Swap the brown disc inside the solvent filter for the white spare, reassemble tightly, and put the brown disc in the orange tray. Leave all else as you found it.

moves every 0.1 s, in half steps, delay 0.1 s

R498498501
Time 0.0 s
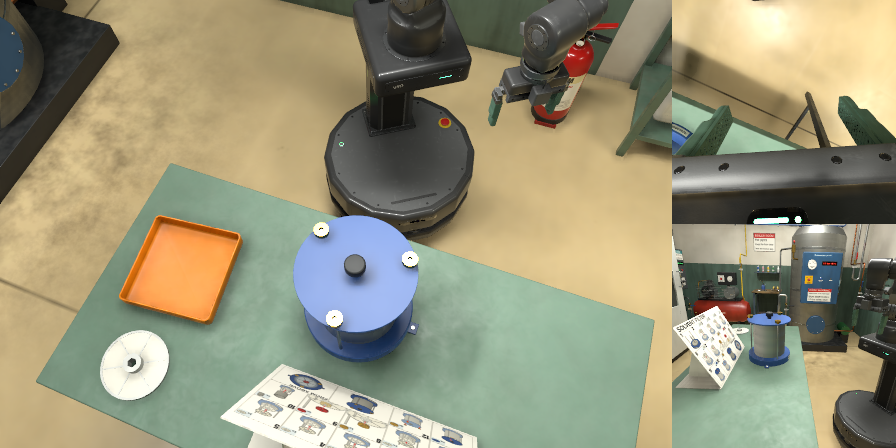C563 R580731426500600500598500520110e552623499

R500500503
B500499500
R501498504 B501499500
R502498506 B502498500
R505500506 B502497500
R505500506 B503496500
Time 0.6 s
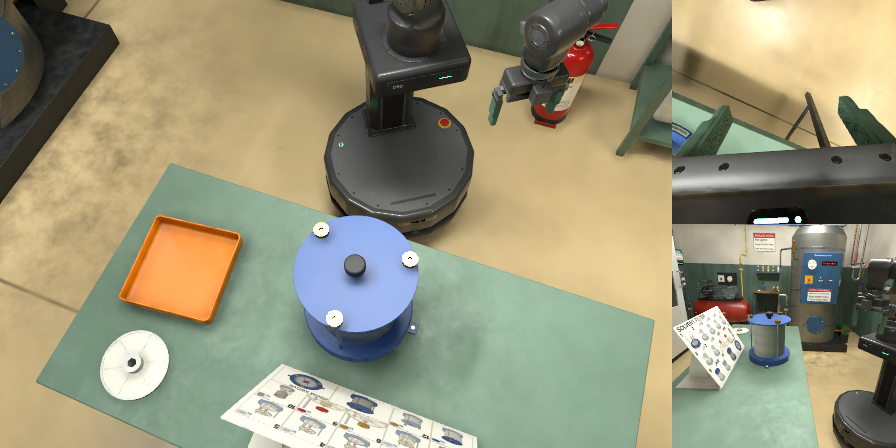C563 R580731426500600500598500520110e551623499

R504498509 B503496500
R506498511 B504496500
R507498512 B504495500
R508500511 B504494500
R510500513 B505493500
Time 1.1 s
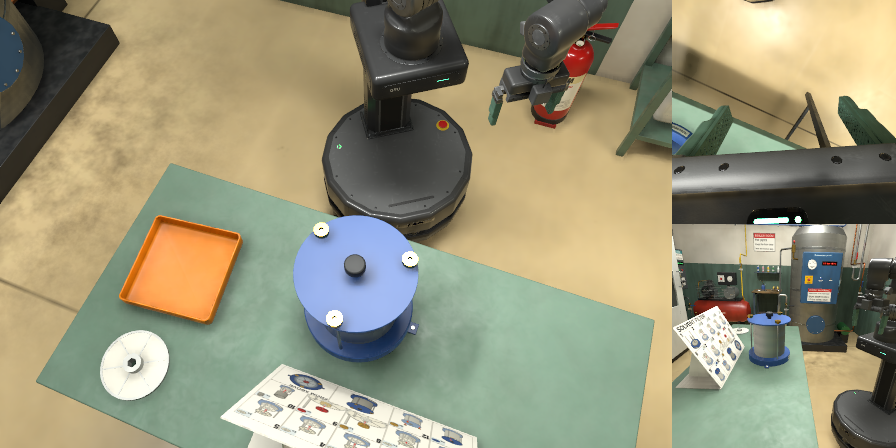C563 R580731426500600500598500520110e549622498

R511498514 B506493500
R511500514 B506492500
R513500518 B506492500
R512498519 B507491500
R513498518 B507491500
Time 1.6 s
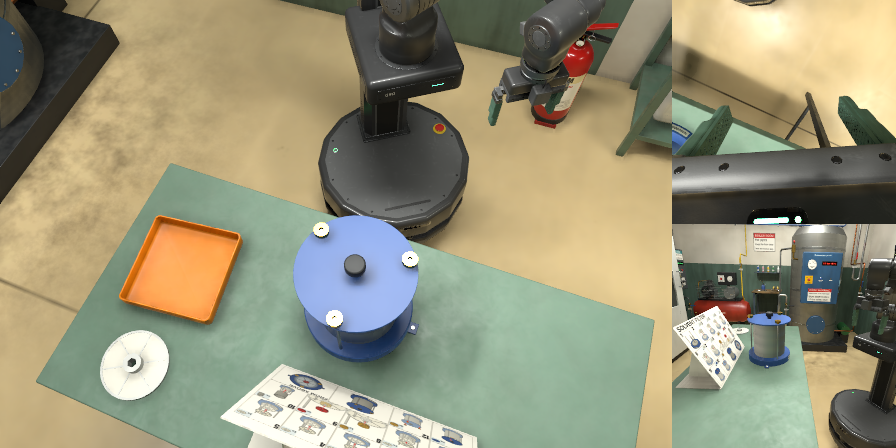C563 R580731426500600500598500520110e546622496

R516500518 B507490500
R516500521 B508490500
R516498521 B508490500
R517498522 B508489500
R518500524 B509488500
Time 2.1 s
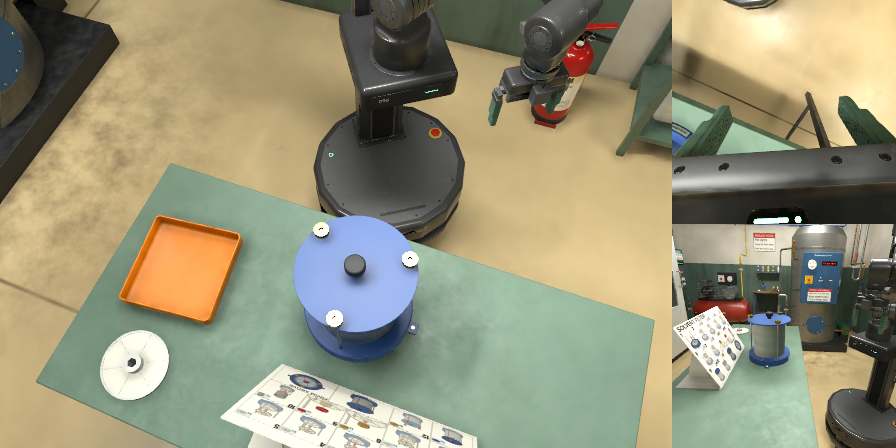C563 R580731426500600500598500520110e541621493

R517500522 B509488500
R519500521 B509488500
R519498525 B510488500
R519498525 B510487500
R519500525 B510487500
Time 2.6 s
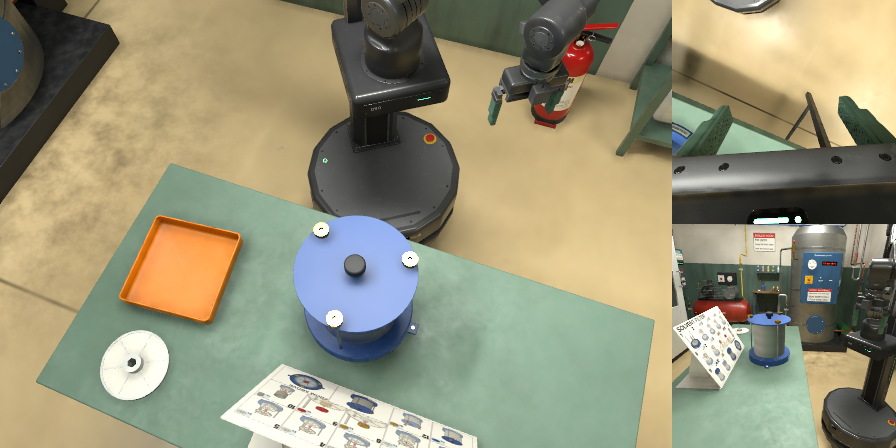C563 R580731426500600500598500520110e536621490

R519500525 B510487500
R519498525 B510487500
R521498527 B510486500
R521500527 B511486500
R522500526 B511486500
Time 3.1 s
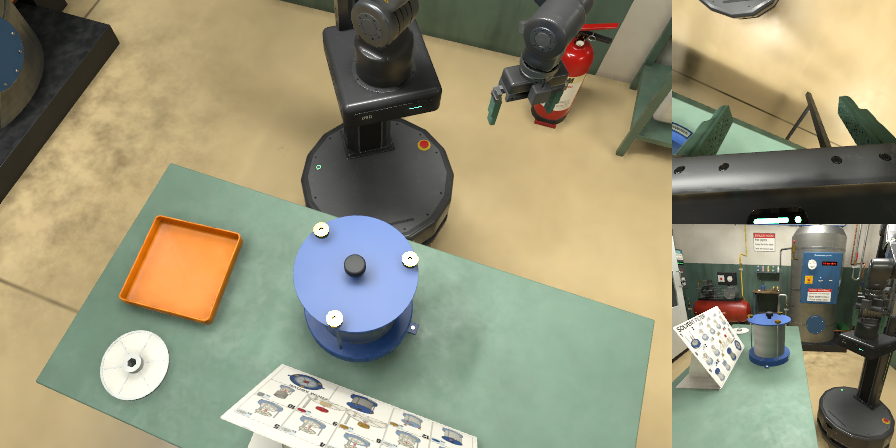C563 R579731427500600500598500520110e530621485

R522500526 B511486500
R521498527 B511486500
R521498527 B510486500
R521500524 B510486500
R521500527 B511487500
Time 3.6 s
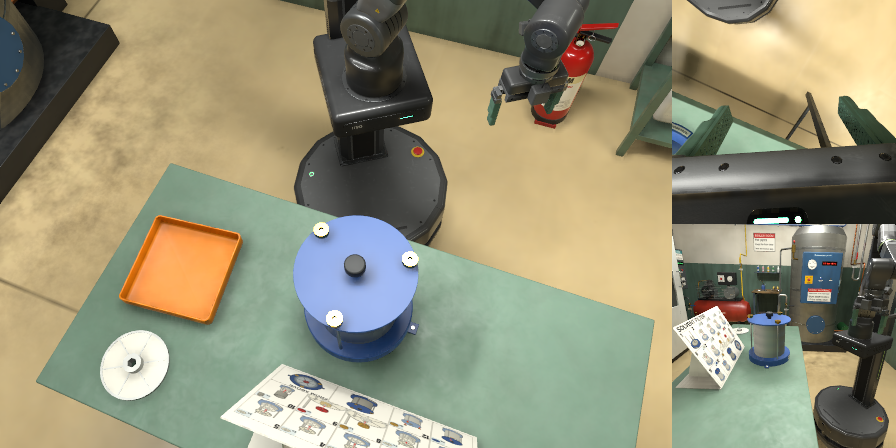C563 R579731426500600500598500520110e525620480

R519500525 B511487500
R521498524 B510487500
R519498525 B510486500
R519498525 B510486500
R519500525 B510487500
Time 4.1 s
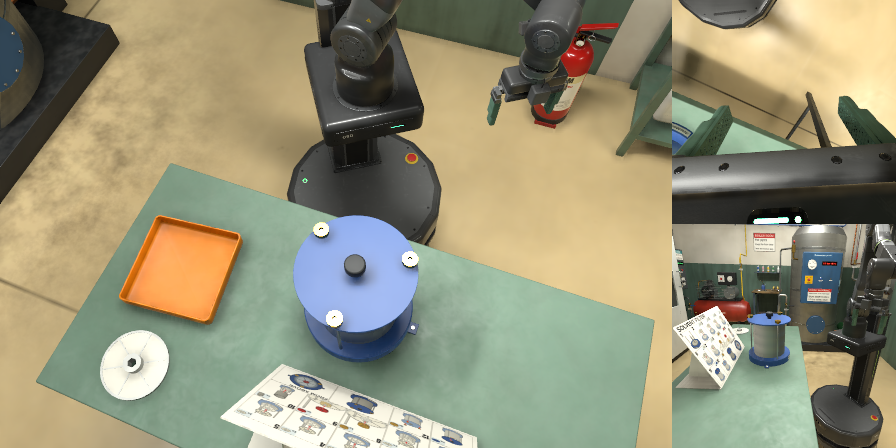C563 R579731426500600500598500520110e520620475

R520500523 B510488500
R520500523 B510488500
R517500522 B509488500
R517498522 B509488500
R517498522 B508489500
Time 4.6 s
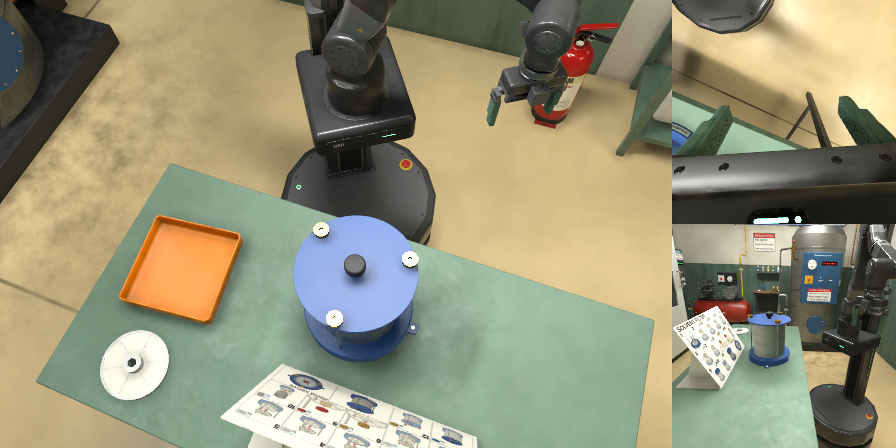C563 R579731426500600500598500520110e516621470

R516500521 B508489500
R516500521 B508490500
R515500519 B508490500
R513500518 B507490500
R512498516 B507491500
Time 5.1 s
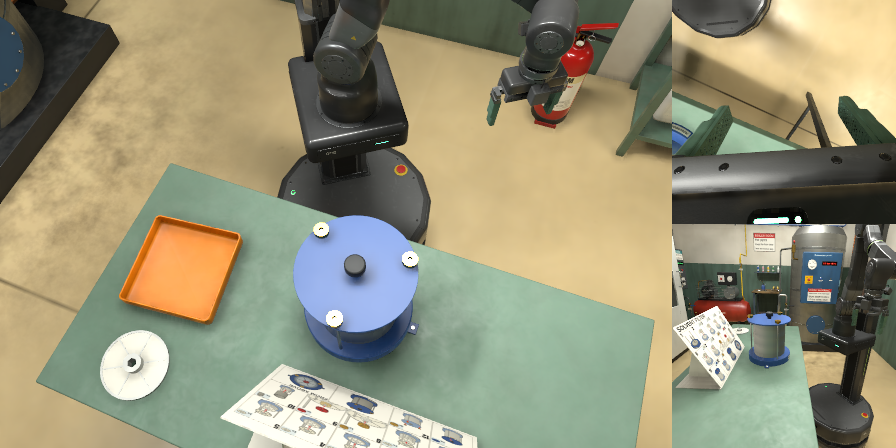C563 R579731426500600500598500520110e513621465

R511498514 B507492500
R512500516 B506492500
R511498514 B505492500
R510498513 B505493500
R508498511 B505494500
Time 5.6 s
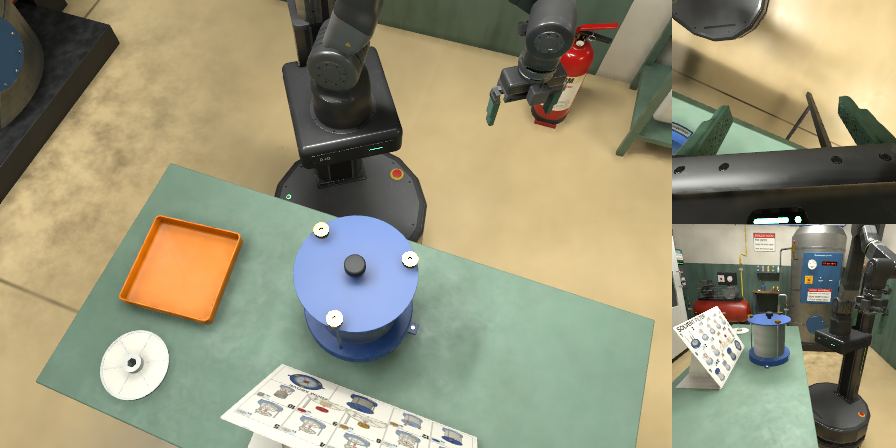C563 R579731426500600500598500520110e511621462

R507500510 B505495500
R504500509 B504495500
R504500509 B503496500
R503498508 B503496500
R504500505 B502497500
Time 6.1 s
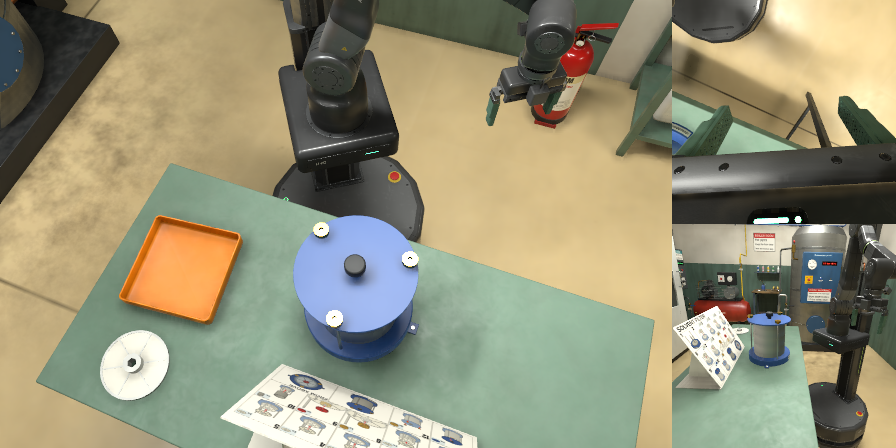C563 R579731426500600500598500520110e510621460

R502500503 B502498500
B501498500
R500498503
hold
hold
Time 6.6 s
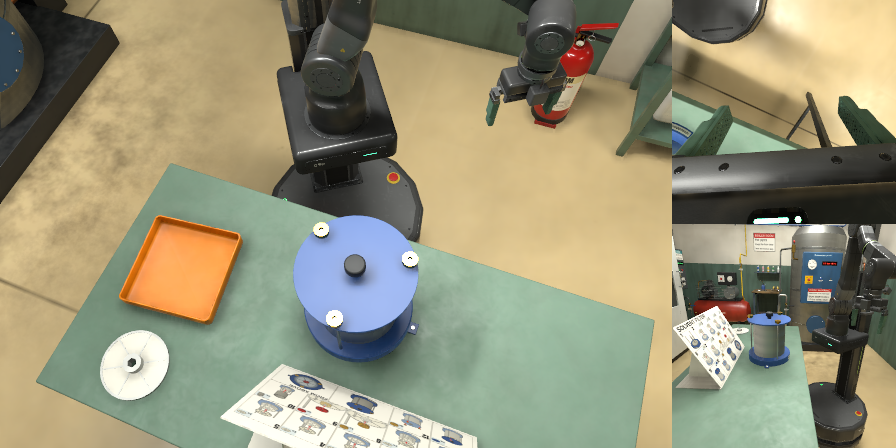C563 R579731426500600500598500520110e509621460

hold
R495498496500502500496
R484496482500518500500
R468494461500538500489
R449492436500560500500
R433488418500578500491
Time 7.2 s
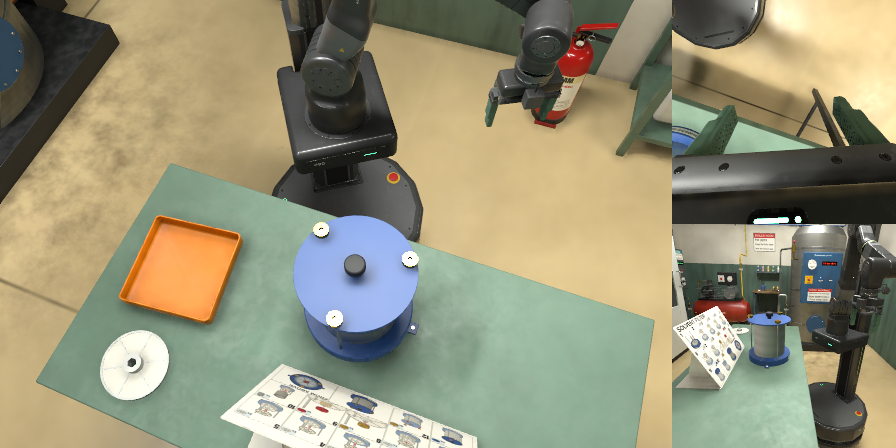C563 R574730421500600500600500500099e506621458

R425486409500588500500
R426486406498592501492
R424486404498594501500
R423486403498594501492
R422486404498592501500
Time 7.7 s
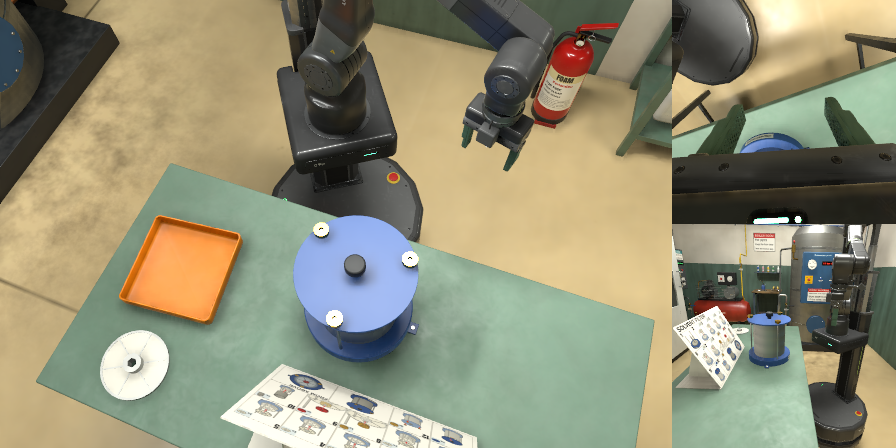C563 R555727395500600501566500425074e501620453

R423486405498592501492
R424486404498594501500
R423488403498594501492
R423488403498594501500
R424486404498592501492
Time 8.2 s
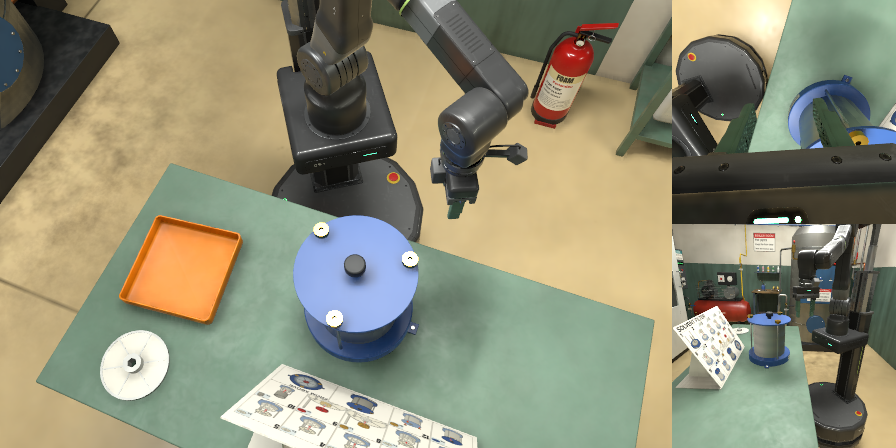C563 R535724369501600501485501401058e500622442

R427486407498590501500
R432488414498584501497
R448490434498564501500
R464494457498542501500
R483496481498522501500
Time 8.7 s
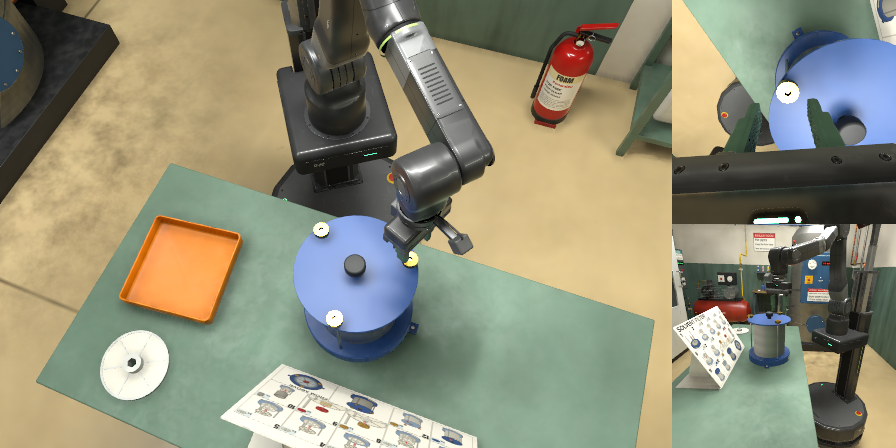C563 R518721347501600500423501436047e499626430

hold
hold
hold
R498498501
hold
R497496502
